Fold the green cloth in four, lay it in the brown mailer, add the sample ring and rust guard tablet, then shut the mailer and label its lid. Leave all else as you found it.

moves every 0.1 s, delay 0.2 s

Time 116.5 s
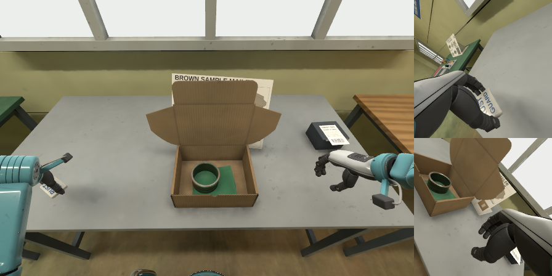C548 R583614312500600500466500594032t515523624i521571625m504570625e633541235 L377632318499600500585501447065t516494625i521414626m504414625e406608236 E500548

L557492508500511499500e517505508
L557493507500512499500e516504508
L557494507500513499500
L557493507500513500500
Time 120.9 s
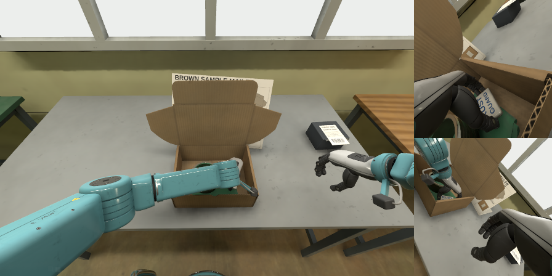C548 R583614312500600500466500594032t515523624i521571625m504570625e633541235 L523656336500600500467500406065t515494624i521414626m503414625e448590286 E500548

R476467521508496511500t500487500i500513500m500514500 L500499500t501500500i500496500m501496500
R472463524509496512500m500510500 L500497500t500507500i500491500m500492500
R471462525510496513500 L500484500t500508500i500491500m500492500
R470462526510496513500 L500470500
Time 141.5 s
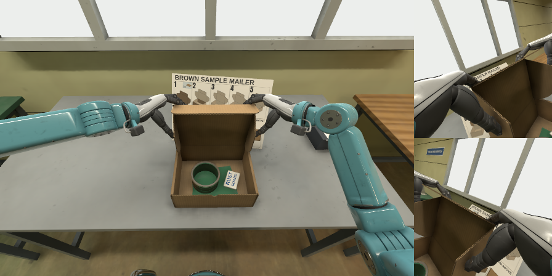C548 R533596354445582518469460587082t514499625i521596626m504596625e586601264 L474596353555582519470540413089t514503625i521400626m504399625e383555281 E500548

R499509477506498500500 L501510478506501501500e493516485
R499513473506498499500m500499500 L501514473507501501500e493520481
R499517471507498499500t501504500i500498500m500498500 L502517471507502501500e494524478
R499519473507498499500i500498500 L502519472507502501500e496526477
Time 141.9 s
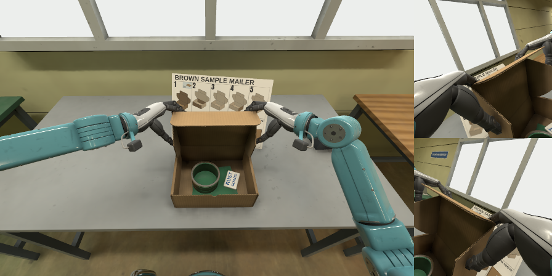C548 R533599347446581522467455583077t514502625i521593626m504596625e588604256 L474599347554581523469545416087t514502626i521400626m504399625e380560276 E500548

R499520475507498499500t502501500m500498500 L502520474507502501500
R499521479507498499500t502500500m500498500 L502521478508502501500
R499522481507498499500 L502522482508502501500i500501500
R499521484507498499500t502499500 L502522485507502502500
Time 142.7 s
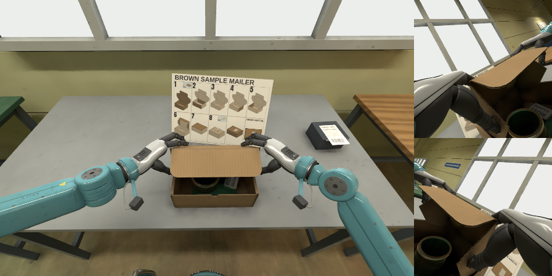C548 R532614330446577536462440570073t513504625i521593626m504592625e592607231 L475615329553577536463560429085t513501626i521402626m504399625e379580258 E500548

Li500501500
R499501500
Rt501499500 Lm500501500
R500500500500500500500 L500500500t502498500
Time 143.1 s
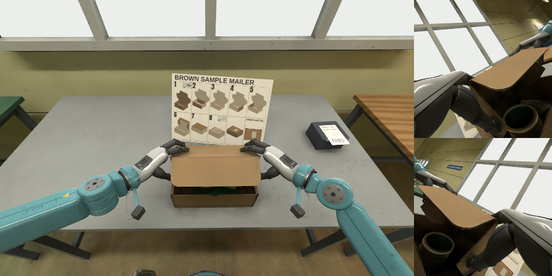C548 R532618328447576538460438568075t514503624i521594625m504592625e593607228 L475618328553576539461562432085t513501626i521403626m504400625e381583255 E500548

hold
Li500501500
Lt501498500m500501500
Li500501500
Lt501497500
Li500501500m500501500
R499501499 L500499499m500502500
Lt502497500i500502500
R499501499499500500500
Lt502497500i500502500m500501500
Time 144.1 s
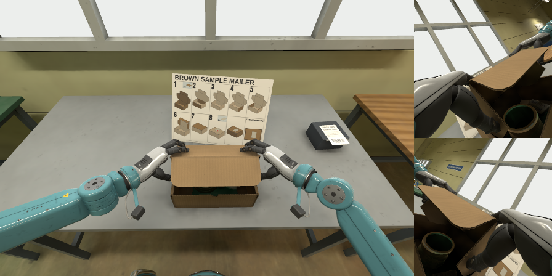C548 R532618328447576538460438568075t514503624i521594625m504592625e593607228 L475618328553576539461562432081t513499625i521404626m504402625e380583255 E500548

Lt502496500i500502500m500502500
hold
R501497500i500498500m500501500 L500499499498500500500
R505487500t502495500i500503500m500505500 L497496496494501500500t501503500i500498500m500497500
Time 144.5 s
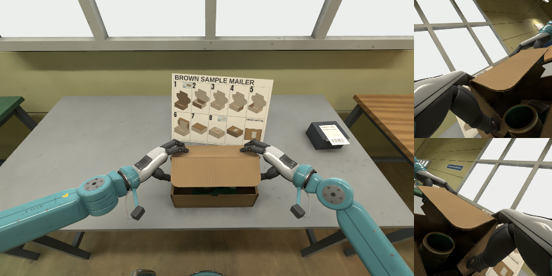C548 R532618328447576538460438568076t513502624i521594625m504592625e593607228 L475618328553576539461562431079t514498625i521406626m504404625e380583255 E500548

R509475498501500501500t502489500i501509500m500510500 L493493492489502501500t501511499i500492499m500492500
R512467491503498505500t502488499i501511499m500512500 L490493489484502502500t501514499i500491499m500489500
R512464483504495509500t502490498m500509500e519488488 L489492488483502502500t502513498i500493499
R511465477506493512500t501496499i500503499e515489481 L491493490486502501500i500496499
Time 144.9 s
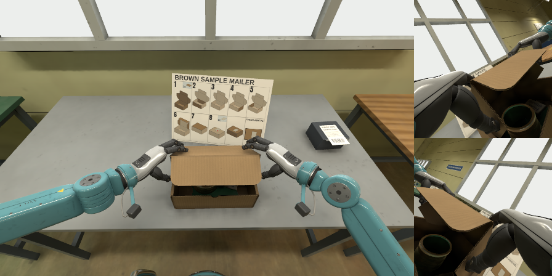C548 R534613328446575538461438568086t514496624i521598626m504597625e594606229 L474617326553579532460556427084t514500625i521401625m504401626e378578257 E500548

R507467474507493514500 L493495493490501501500t500502500
R498471476507494514500 L496498497494501501500
R486478481506494512500 Li500502501
R469489490504496508500 Lm500502500
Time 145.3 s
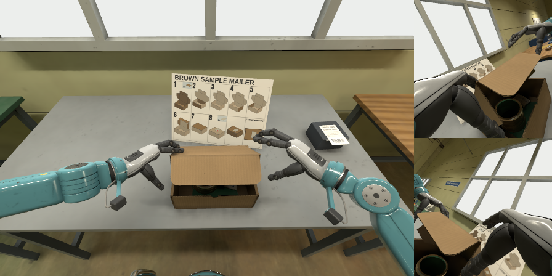C548 R537598319433563538466427560096t516488623i521605625m504606626e600602222 L470614321552584514457540419096t515513623i521392623m504393625e373565262 E500548

R457498497502497505500 Li500503501
R452501500502498503500 Li500504501
R454501500501498503500 Lm499502500
R463501500501499502500 Li500504501m499502500
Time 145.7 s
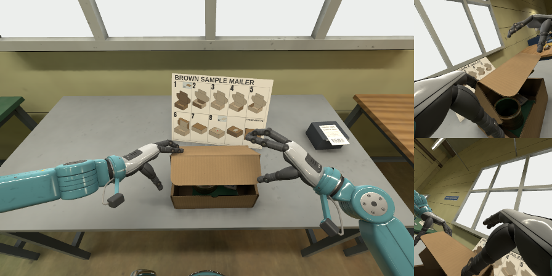C548 R526592314423552537472420553096t516488623i521606624m504606625e593605220 L470614321551585512457538418096t515512623i521392623m504392625e373563263 E500548

R475503501
R488510506500500501500 L500501499i500504502
R496518511 Li500504502
R500525515 L500502498i500505502m500502501
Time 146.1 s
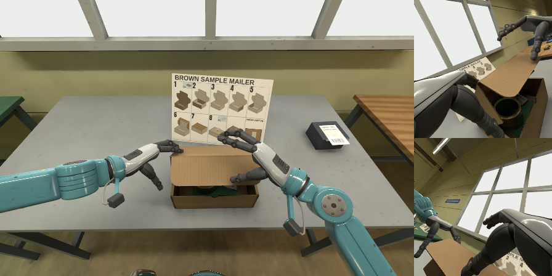C548 R511593314421549537473418551096t516488623i521606624m504606625e586610224 L470614321551585512457538418096t515512623i521393623m504394625e373563263 E500548

R500528517t499500500 L499503498
R500529515t498500500 L499506496500501500500i500504501m501500500
R500529511 L499509493500502501500
R500528505t497500500 L499512491499503501500m500499500
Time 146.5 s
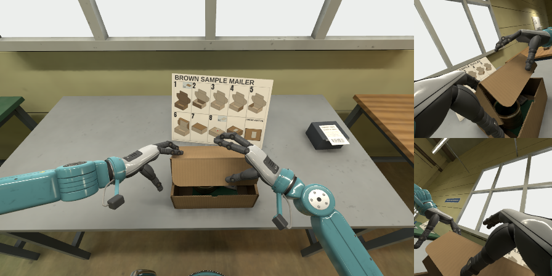C548 R509602320420548537474418552096t517487623i521606624m504606625e582611227 L470615320551585512457538418096t515512623i521395625m504395626e373564262 E500548

R500526500 L499514490498503501500i500500499m500499500
R500524498t496500500 L499517490496503501500i500499499
R500519495 L499518490495504502500i500500499
R502510487t495501500 L498519492493505502500i500502501
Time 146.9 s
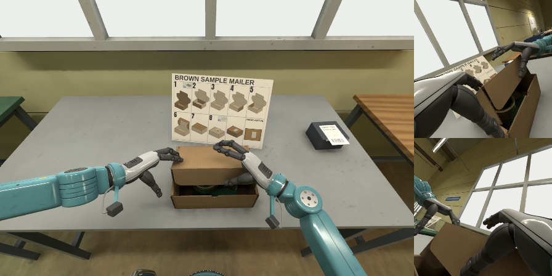C548 R509613322420548537474418552096t517488623i521606624m504606625e576613227 L470619317551586509454536419096t515512623i521397625m504394625e373565261 E500548

R507499480 L498520493492505502500i499505501
R515485477 L498520495492504502500i499507502
R523476481t498503501 L499519496494504502500i499507502m500503501
R532472488t501501500 L499517498495503501500i500497500
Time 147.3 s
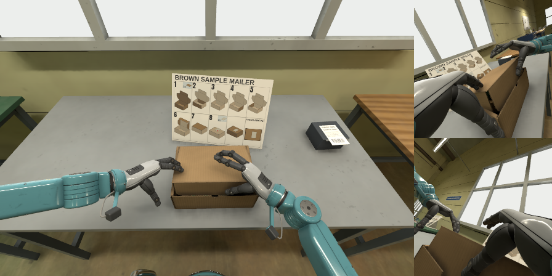C548 R511618317421548537474418552096t514486622i521606624m504606625e574613221 L469627313549587499448529420096t515512623i521397624m504392625e374563264 E500548

R535473495t502500500 L500515499497502501500i501494499m499504501
R530479498t502499500 L500511499498501501500i501493498
R521485499 L500508499m499504501
R511493500 Lm500505501
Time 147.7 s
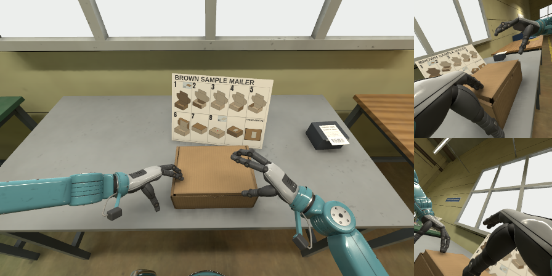C548 R523607312421549537474418552096t514489623i521606624m504606625e584609215 L468634312548587492444523420096t515512623i521398625m504392625e376563268 E500548

Li500499500
R500500500 L500501500499500500500
hold
R500500500t501501501i500499501m500499500 Lt500496501i500503501m500506500
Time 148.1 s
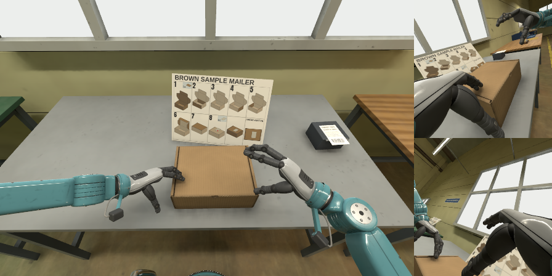C548 R528603312421548537474418552096t515488623i521606624m504606625e588607214 L468635312547588491444522420096t515512623i521394624m504392625e376564268 E500548

R510498502501503499500t501506501i500494501m500494499 L500491499t500491501i500511501m500509500
R525496505502508497500t500511501i500488501m500488500 L500477499t500486501i500516501m500513500
R539493507502513495500t500515501i500486501m500488500 L490467501500499502500t500488501i500513500m500513500
R547491508502515495500t500513500i500488500m500487500 L475466501500498505500i500511500m500512500
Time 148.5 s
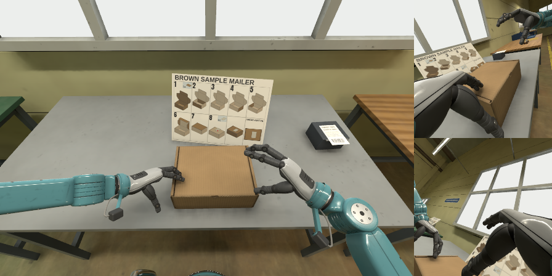C548 R530603312421549538474418551096t515490623i521603625m504604625e588607214 L468634311547587490444522420096t515509623i521399625m504397625e376563268 E500548

R550490508503517495500t500512500i500489500m500488500e509490484 L460474501500496507500i500512500m500512500
R550491509503517494500t500513500i500489500m500488500e508491486 L450486501500495509500t500499498i500512500m500512500
R551491509503517494500t500514500i500489500m500488500e506492488 L446492501500493511500t500493499i500512500m500512500
R551491510502518494500t500512500i500488500m500488500 L445492502501492512500t500490500i500510500m500512500e487478468
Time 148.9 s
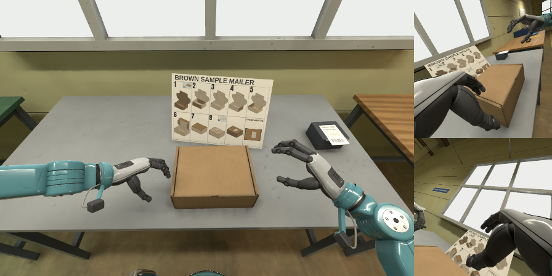C548 R548600315434552555480418554066t515506624i521587626m504588625e592603208 L459622312542590492445518418067t515496625i521416625m504413625e370548265 E500548

R551491510502518494500t500510500i500493500m500489500 L446491501501492514500t500489500i500505500m500510500e486494458
R550491509503517494500t500504499i500496499m500498499 L448489500500491515500t500489500i500503500m500505500e488507453
R550491510503517495500t500498500i500499500m500499500 L452489500499491516500t500489500m500503500e493511458
R551491510503518495500t500501500i500497500m500498500 L455491501500490517500t500496499i500505499m500502499
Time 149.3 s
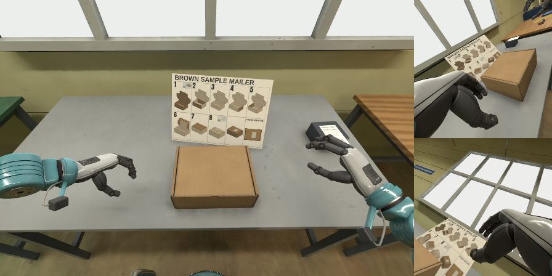C548 R570596320455555570486418555037t515521624i521573626m504573625e595600204 L436618313528596497452511413044t515487625i521429625m505427625e364539251 E500548

R551491511503518494500t500508499i500494499m500496500 L464494501501491515500t500500499i500501500m499500500
R550491510503518494500t500499500i500499500m500500501 L474495502501493512500t500499500
R543492509502515495500t500501500i500498500m500499500 L485497502500496507500t501490499i500504499m500502500
R533495507502511496500t500498501i500501501 L494499501500499503500t500498500i500499500m500500501
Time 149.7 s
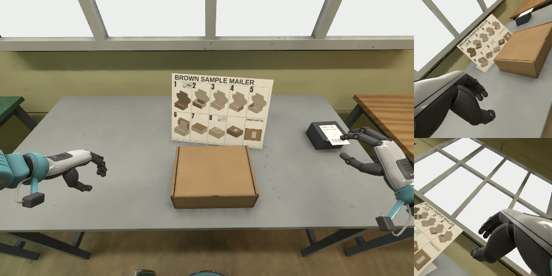C548 R592592324478554581493416554032t515523624i521570625m504571625e598598203 L417615313507600500463502407033t515479624i521432625m504430625e362543237 E500548

R520497504501507497500 Lt500497500i500502500m500502500
Ri500501500 Lt499502501i500497501m500499500
R501500500
Lt500501500
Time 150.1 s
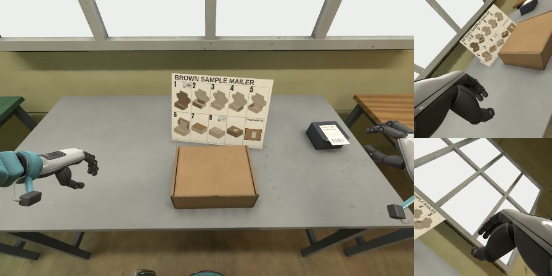C548 R607590327495553585497415553031t515524624i521569626m504570625e601596205 L413614313500600500466500406029t515475624i521432625m504431625e362543235 E500548

hold
R500501500 L501501500
R500506500e493511502 L501506500e500504502
R500513500e487523505 L500513500e500511502
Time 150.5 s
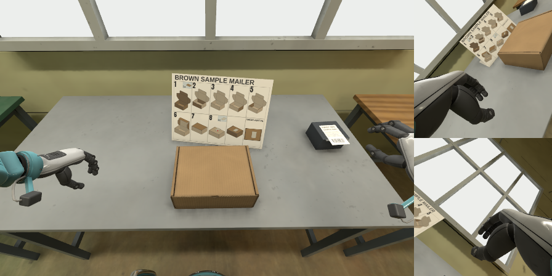C548 R608590327495553585497415553031t515524625i521570625m504570625e602595204 L413614313500600500466500406031t515476624i521431626m504430625e362543236 E500548

R500520501e485531506 L499520500e500517502
R500525501e484533506 L500525500e500520503
R500527500e486531505 L500527500e500521504
R500524500e490527504 L500524501500500500500e500520503
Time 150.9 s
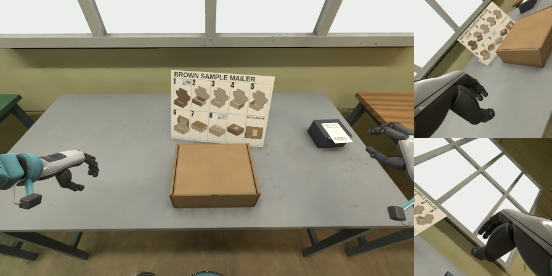C548 R608590326495553585497415553031t515524625i521570625m504570625e597598205 L413615312500600500466500406031t515476624i521431626m504430625e362542235 E500548

R500521500e494524503 L500522500e500519502
R500521500e495524503 L500521500e500519501
R500522500e494525503 L500522500e500520501
R500522500e493525503 L500522500e500520501
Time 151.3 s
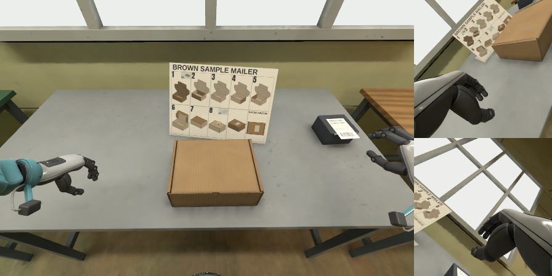C548 R608592324495553585497415553031t515524625i521570625m504570625e593601204 L413616309500600500466500406031t515476624i521431626m504430625e362541234 E500548

R500521500e493524503 L500521500e500518501
R500520500e494524503 L500520500e500516502
R500519500e494524504 L500519500e500516502
R500516500e495523504 L500516500e500514500
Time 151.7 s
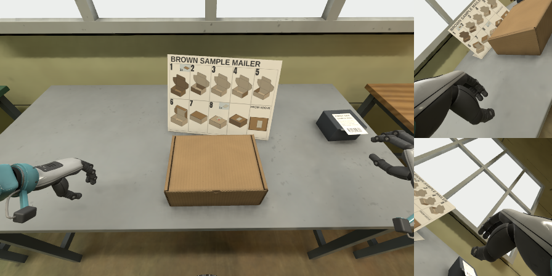C548 R608591321495553585497415553031t515524625i521570625m504570625e590602202 L413616307500600500466500406031t515476624i521431626m504430625e362540231 E500548

R500508499e496517503 L500508500e500507500
Re497508502
hold
hold
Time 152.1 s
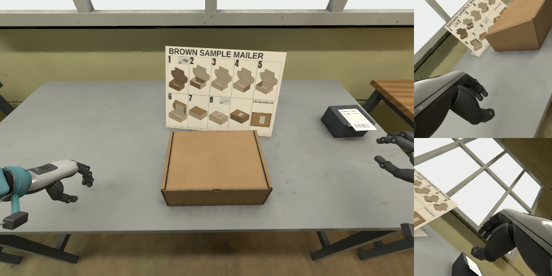C548 R608589318495553585497415553031t515524625i521570625m504570625e588603201 L413613304500600500466500406031t515476624i521431626m504430625e362537229 E500548

hold
L500501500
R502502502
R510508510
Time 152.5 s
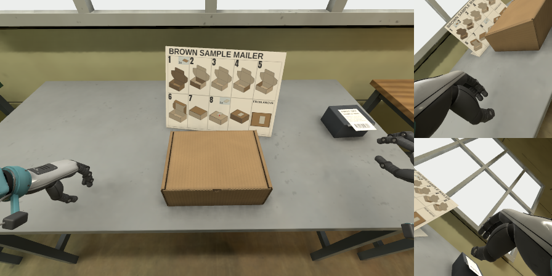C548 R608589318495553585497415553031t515524625i521570625m504570625e587604201 L413614304500600500466500406031t515476624i521431626m504430625e362537229 E500548

R519515520
R527521528
R531525533
R533526535
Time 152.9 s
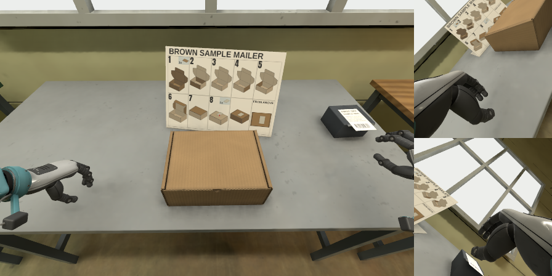C548 R613593323495553585497415553031t515524625i521570625m504570625e589605206 L413614304500600500466500406031t515476624i521431626m504430625e362537229 E500548

R534527535
R534527534
R533526533
R527522527
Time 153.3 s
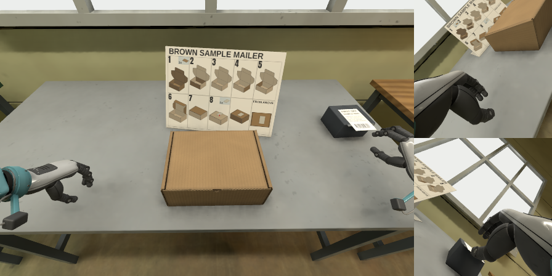C548 R627604338495553585497415553031t515524625i521570625m504570625e592607225 L413614304500600500466500406031t515476624i521431626m504430625e362537229 E500548

R520516520
R511509510
R504503503499500500500
R500501500
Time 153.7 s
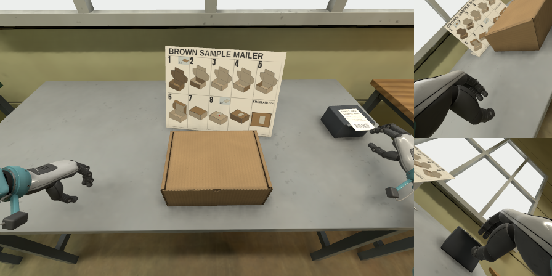C548 R637612348495553585497415552031t515524625i521570625m504570625e595604242 L413614304500600500466500406031t515476624i521431626m504430625e362537229 E500548

hold
R500501500
R500501504
R499500511
R499500519
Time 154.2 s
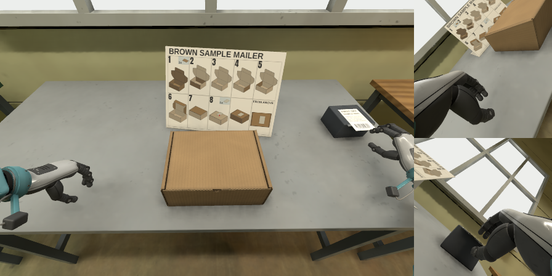C548 R637612348495553585497415553031t515524625i521570625m504570625e596603243 L413614304500600500466500406031t515476624i521431626m504430625e362537229 E500548

R499499525
R499499524
R499500519
R499500512
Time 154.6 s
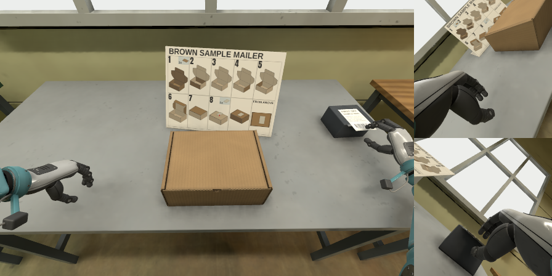C548 R637612355495553585497415553031t515524625i521570625m504570625e596601250 L413614304500600500466500406031t515476624i521431626m504430625e362537229 E500548

hold
hold
hold
Rt500506500i500495500m500495500
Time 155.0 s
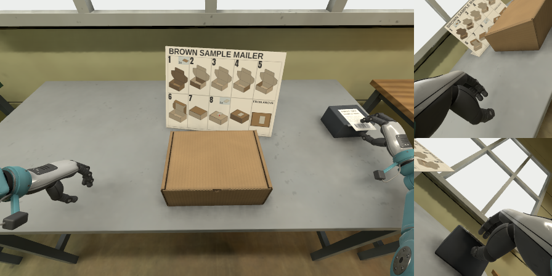C548 R636612361495553585497415553031t515524625i521570625m504570625e596599256 L413614304500600500466500406031t515476624i521431626m504430625e362537229 E500548

hold
Rt500506500i500495500m500495500
Rt500505500i500495500m500495500
Rt500505500i500495500m500495500
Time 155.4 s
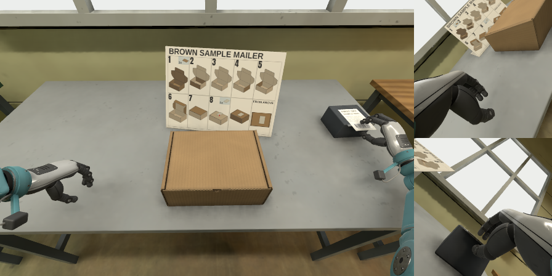C548 R636612361495553584497415553022t515528625i521566625m504566625e596599255 L413614304500600500466500406031t515476624i521431626m504430625e362537229 E500548

Rt500505500i500495500m500495500
Rt500505500i500495500m500495500
Rt500505500i500495500m500495500
Rt500505500i500494500m500495500
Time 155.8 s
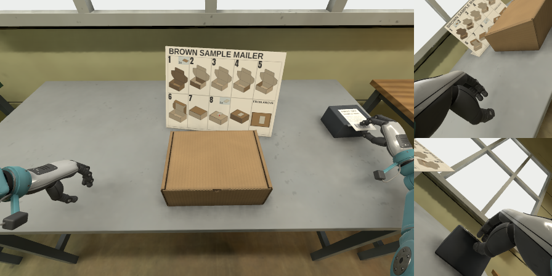C548 R636612361495553584497415553011t515534625i521560626m504560625e596599255 L413614304500600500466500406031t515476624i521431626m504430625e362537229 E500548

Rt500505500i500494500m500495500
Rt500506500i500499500m500499500
Rt500506498i500496498m500498499
Rt501511496i499493497m500497498
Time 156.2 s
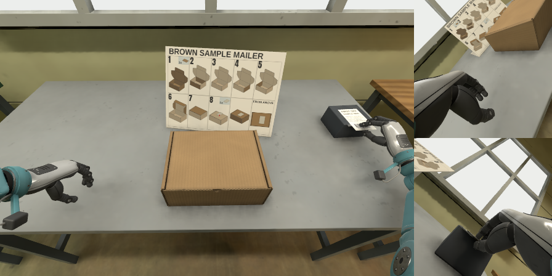C548 R636612361495553585497415553003t515537625i521555626m504556626e596599255 L413614304500600500466500406031t515476624i521431626m504430625e362537229 E500548

Rt501513495i499489496m500494497
hold
Rt501509496i499490496
hold
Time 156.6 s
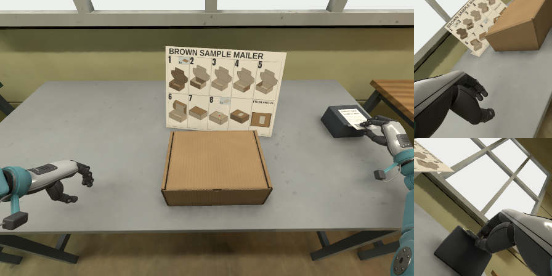C548 R636611361495553585497415553000t515542624i521555626m504556626e596599255 L413614304500600500466500406031t515476624i521431626m504430625e362537229 E500548

hold
hold
R501500495
R501497489
R502492483
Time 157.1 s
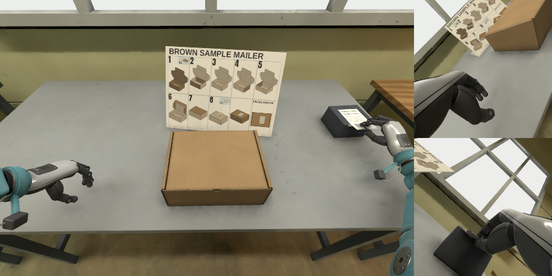C548 R636611361495553585497415553000t515542623i521554625m504555625e596599256 L413614304500600500466500406031t515476624i521431626m504430625e362537229 E500548

R502484479
R502472484e510501476
R501461489e516496477
R500454491
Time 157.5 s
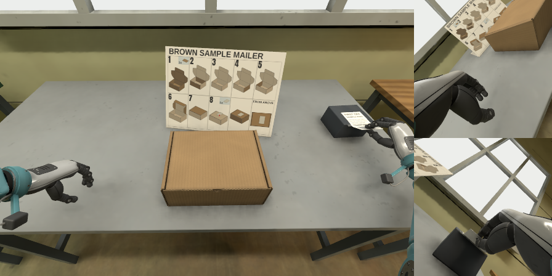C548 R637608356495553584497415553000t515543623i521553625m504554625e597601249 L413614304500600500466500406031t515476624i521431626m504430625e362537229 E500548

R500454491
R500462493
R500473495
R500486498
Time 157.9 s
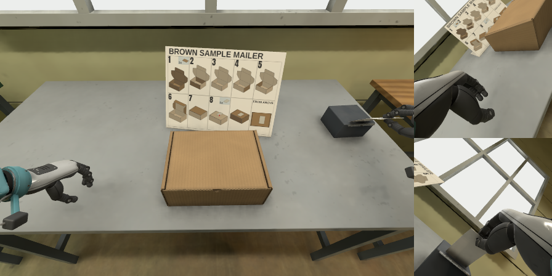C548 R637591351495553584497416553000t515542623i521553625m504554625e604598240 L413614304500600500466500406031t515476624i521431626m504430625e362537229 E500548

hold
R500500500
hold
hold
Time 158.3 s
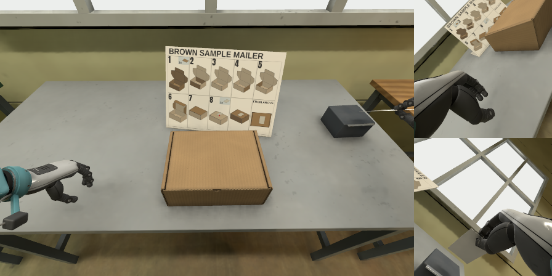C548 R637583350495553584497415553000t515542623i521553625m504554625e607596238 L413614304500600500466500406031t515476624i521431626m504430625e362537229 E500548

B499502497
B495507486
B491515471
Rt501507498m501496498 B487523457
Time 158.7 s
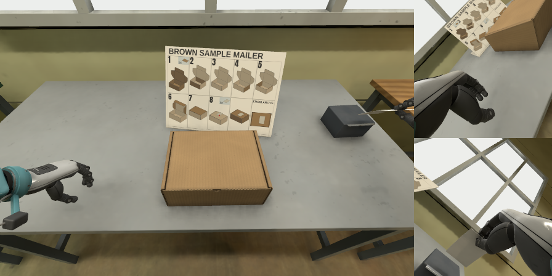C548 R637583350495553584497415553000t515542623i521553625m504554625e607596238 L413614304500600500466500406031t515476624i521431626m504430625e362537229 E500548

B483529446
B480534437
B479537430
B479539427
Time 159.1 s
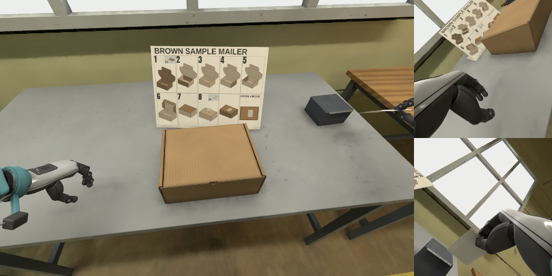C548 R637583350495553584497415553000t515542623i521553625m504554625e607596238 L413614304500600500466500406031t515476624i521431626m504430625e362537229 E500548

B479538429
B480536434
B482531441
B485525451
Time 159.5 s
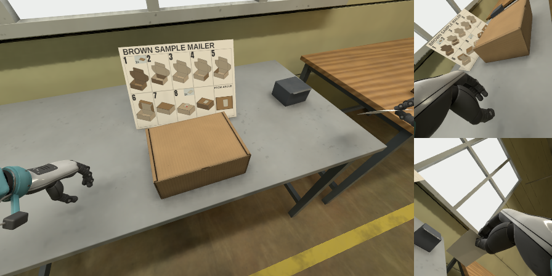C548 R637583350495553584497415553000t515542624i521553625m505554625e607596238 L413614304500600500466500406031t515476624i521431626m504430625e362537229 E500548

B489519464
B493511478
hold
hold
